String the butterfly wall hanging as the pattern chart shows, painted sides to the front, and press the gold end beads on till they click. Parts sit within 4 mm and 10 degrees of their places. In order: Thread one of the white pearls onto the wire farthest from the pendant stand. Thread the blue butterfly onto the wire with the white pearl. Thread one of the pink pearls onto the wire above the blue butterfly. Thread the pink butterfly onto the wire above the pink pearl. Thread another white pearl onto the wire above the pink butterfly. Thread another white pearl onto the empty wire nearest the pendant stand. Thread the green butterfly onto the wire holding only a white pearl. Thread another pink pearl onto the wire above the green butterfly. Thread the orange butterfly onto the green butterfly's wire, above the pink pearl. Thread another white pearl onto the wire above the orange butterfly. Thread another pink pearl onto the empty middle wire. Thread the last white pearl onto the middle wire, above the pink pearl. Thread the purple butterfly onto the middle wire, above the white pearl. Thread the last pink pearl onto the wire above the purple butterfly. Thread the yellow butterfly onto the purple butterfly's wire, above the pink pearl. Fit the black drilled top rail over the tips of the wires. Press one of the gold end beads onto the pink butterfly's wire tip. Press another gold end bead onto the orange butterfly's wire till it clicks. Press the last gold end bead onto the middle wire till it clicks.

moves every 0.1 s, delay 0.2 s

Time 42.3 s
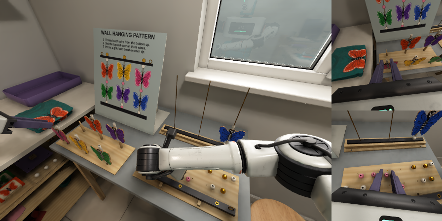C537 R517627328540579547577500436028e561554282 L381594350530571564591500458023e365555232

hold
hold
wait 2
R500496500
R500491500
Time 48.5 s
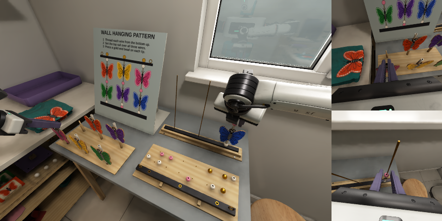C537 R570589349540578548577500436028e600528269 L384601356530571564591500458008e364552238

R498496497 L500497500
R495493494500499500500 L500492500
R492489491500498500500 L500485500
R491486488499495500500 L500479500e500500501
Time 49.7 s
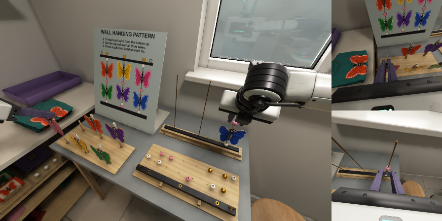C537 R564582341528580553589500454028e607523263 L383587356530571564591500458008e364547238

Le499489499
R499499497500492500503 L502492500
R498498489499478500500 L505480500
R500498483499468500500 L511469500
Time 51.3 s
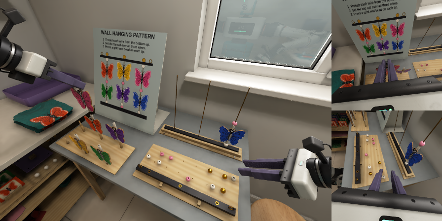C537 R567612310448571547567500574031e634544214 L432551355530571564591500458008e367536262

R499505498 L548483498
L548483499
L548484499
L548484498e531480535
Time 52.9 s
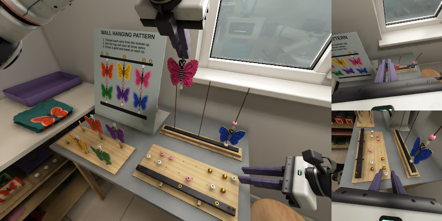C537 R567616309446571545564499577031e634545214 L520525352529572563591500458008e431507307

L550491497500500500500
L550492498
L550493497
L549495497
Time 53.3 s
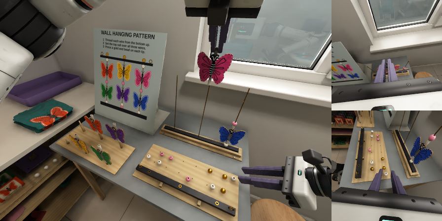C537 R567616309446571545564499577031e634545214 L542521350528573563591500459008e454502304

L547497497
L540501497
L531504498
L521505500
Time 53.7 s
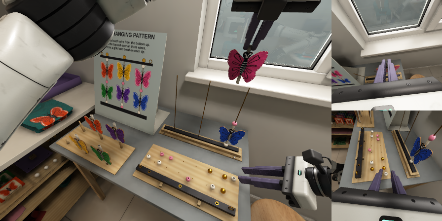C537 R567616309446571545564499577031e634545214 L562521349528572563591500459008e475501296

L513505500
L506503500
L502501500
hold
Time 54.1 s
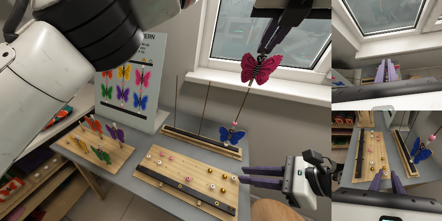C537 R567616309446571545564499577031e634545214 L569523349529572563591500458008e481502293

hold
L500501500
L500502500
L500503500
L500504500
L500504500
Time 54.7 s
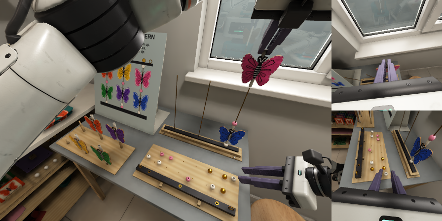C537 R567616309446571545564500577031e634545214 L569523349529572563591500458008e481503293

L500504500
L500504500
L500503500
L500502500
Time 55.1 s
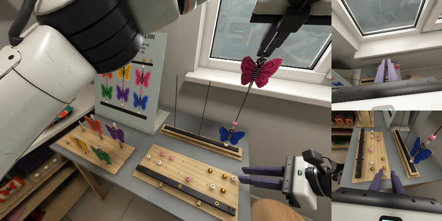C537 R567616309446571545564500577031e634545214 L569525349529572563591500458008e480503294

hold
hold
hold
R498504501 L499506500
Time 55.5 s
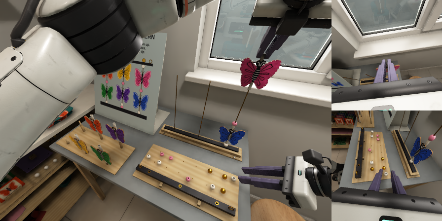C537 R567616309446571545564500577031e634545214 L569526349529572563591500458008e480504294

R496509502 L500514500500499500500
R494516504499500500500 L500525501
R493520506 L500534500500498500500
R493519506 L500539500
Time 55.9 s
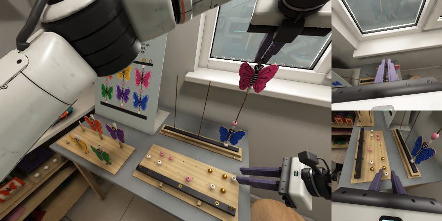C537 R565620310446571545564500577031e634546217 L569532349528572564591500459008e479506297

R495515505 L500540500499498500500
R496509503 L499540500
R497505502500500500469 L500539500500499500500
R499502501 L500532500500499500500
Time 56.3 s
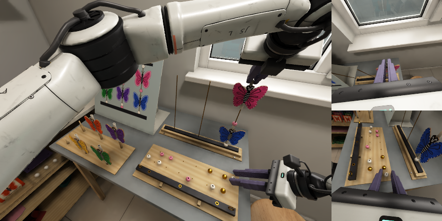C537 R562626312446571545564500577031e633549221 L569550349527572564592500462008e477514301

L500523500
L500514500500499500500
L500507499500499500515
hold
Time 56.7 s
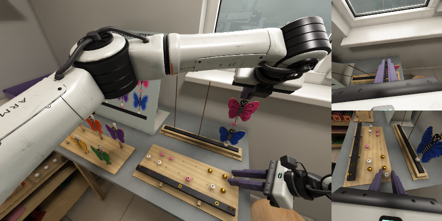C537 R562627312446571545564500577016e633549222 L569561349526572565593500463008e477519303

hold
hold
hold
hold
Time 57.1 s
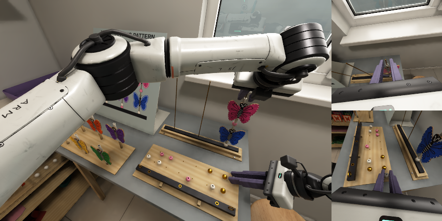C537 R562627312446571545564500577016e633549222 L569561349525572565593500463023e477519303

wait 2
R500497500 L499497498
R500492500e501495499 L497494494
R500484501e502490498 L493489489500501500500
R500477502 L488485485500502500500
R500469504 L480486483499505501500
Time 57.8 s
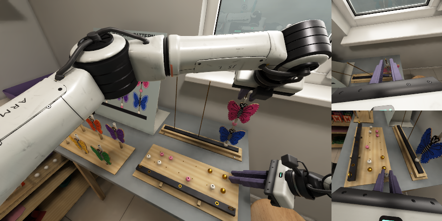C537 R562624312446571545564500577016e633547221 L568559347526572565593500463023e475517303

R500463507500501501500 L472489483498509501500
R501459510500502500500 L463495486497511501500
R501456512500502500500 L456501489497513502500
R501455514500502500500 L453506492498513502500
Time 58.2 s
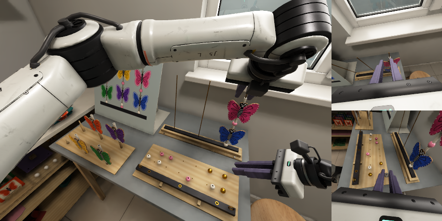C537 R563609315446571546565500576016e634542220 L558553339532573561589500454023e459514308

R501454515500503500500 L453510493498512501500e440510507
R502454515500503500500 L454513494498512501500e441512502
R502455515500503500500 L453515496498511502500e442514497
R502455516500503500500 L453517496498510502500
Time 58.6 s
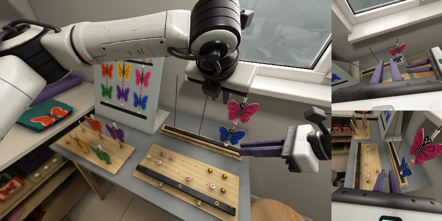C537 R563589321448571548568500573016e633537223 L538556336542574552578500438023e433519312

R501455517500503500500e495483514 L454517496498510501500
R502456517500503500500e494481514 L454517497499509501500
R502457518500504500500e493481514 L454518498499509501500
R503457521500505500500 L455519498499509501500
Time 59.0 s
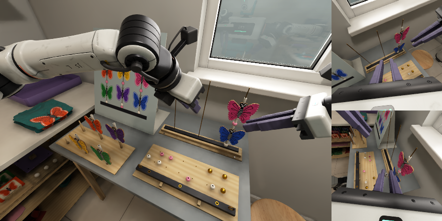C537 R564569328450571550571500570016e631529229 L517563334548576544567500426023e407527306

R503459523500506500500 L455518498500508500500
R503467525500507500500 L455518497500507500500
R504476526500507500500 L455518497500507500500
R504487524501506500500 L455519497500507500500
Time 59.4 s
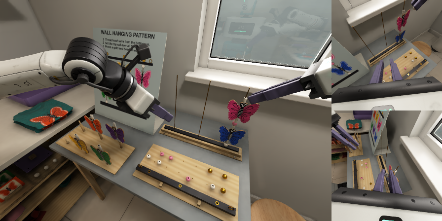C537 R565550337454571553576501564016e626521237 L496571333553576537557500418023e386535291

R503497520501504500500 L455519497500507500500
R502503513 L455518496500507500500
R501504508 L454518496500506499500
R500503503501501499500 L454517496501506499500
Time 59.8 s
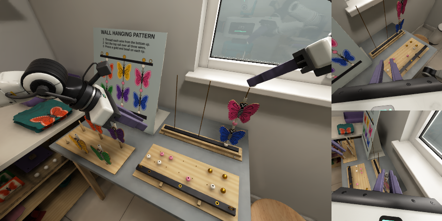C537 R567546347458571556581501559016e623519243 L476579331558575532548500412023e371538271

R500501501 L454517496501506499500
R501500500500500500500 L455517494501505499500
L455516494501505498500e493499466
L458513494501505498500e495501471
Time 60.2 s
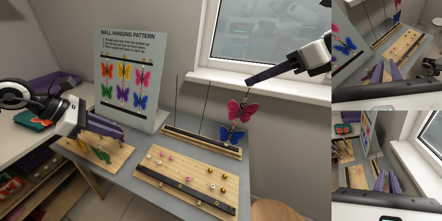C537 R567546349459571557581500558016e622519243 L456587329562573528541500409023e365537251

L463511494501504499500e498501479
L473509495500503499500
L483506497
L491503499
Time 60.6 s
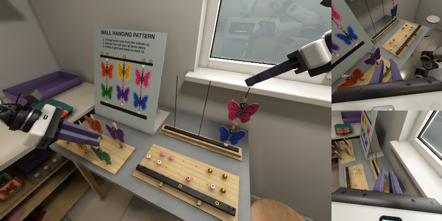C537 R567547349459571557581500558016e622519243 L438593326566571525535500406023e363538241

hold
hold
hold
hold
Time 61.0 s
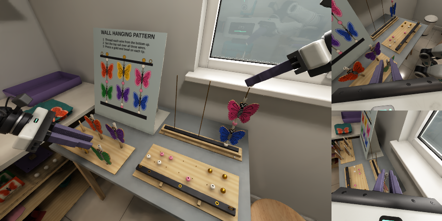C537 R567547348459571557581500558016e622519243 L435594326566571524534500406023e363537240

R499502500
R499503500
R500504500
R501505499
R500505500
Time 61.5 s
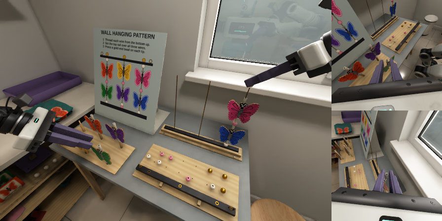C537 R567547349459571557581500558016e623520243 L435594326566571524534500406023e363537240

R500503500
R500502500
hold
R500501500
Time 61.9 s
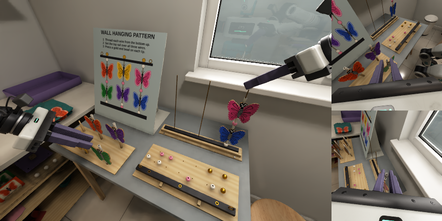C537 R567549348459571557581500558016e623521243 L435594326566571524534500406023e363537240

hold
hold
hold
R500505500
R500511500
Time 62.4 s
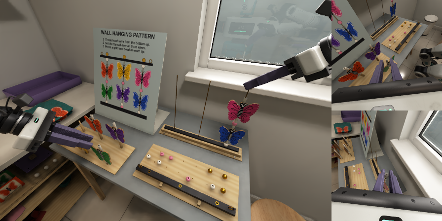C537 R567550348459571557581500558016e623521243 L435594326566571524534500406023e363537240

R500515500
R500515500
R500511500
R500506500500500500512
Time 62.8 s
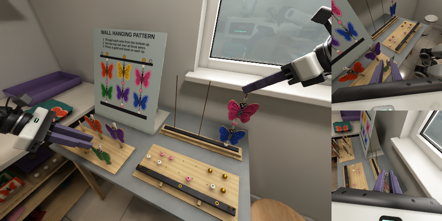C537 R567555348459571557581500558016e624523242 L435594326566571524534500406023e363537240

R500502500
hold
hold
hold
